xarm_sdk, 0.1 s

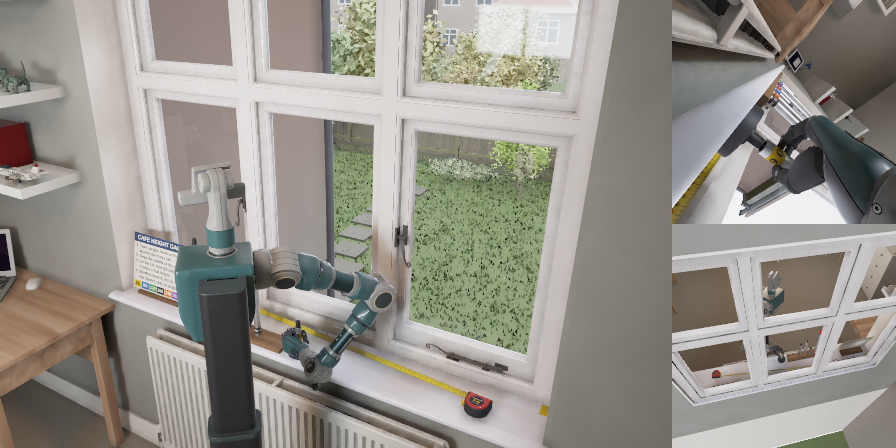R 339 -228 90, 95 -30 11, 30 95 -3, 19, tips 15 30 123, 23 64 125, 6 64 124, -10 42 56, -22 42 51. Base. Camera -1384 -73 1233, 91 -16 -39, -17 -99 -1
arm.set_servo_cartesian([338.6, -228.3, 89.6, -13.9, 83.4, -31.3])
arm.set_gripper_position(167)
arm.move_thumb(15.4, 30.1, 123.5)
arm.move_index(23.0, 64.1, 124.7)
arm.move_middle(6.5, 63.8, 124.4)
arm.move_ring(-10.4, 42.0, 56.0)
arm.move_little(-21.9, 41.9, 50.7)
base.move(0.0, 0.0, 0.0)

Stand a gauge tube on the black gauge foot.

arm.set_servo_cartesian([338.5, -228.1, 85.2, -14.1, 83.4, -31.5])
arm.set_gripper_position(34)
arm.move_thumb(18.4, 57.6, 112.4)
arm.move_index(21.3, 50.4, 120.3)
arm.move_middle(5.7, 50.2, 118.2)
arm.move_ring(-10.6, 42.2, 55.8)
arm.move_little(-21.6, 41.9, 50.6)
base.move(-0.1, -0.2, 0.0)
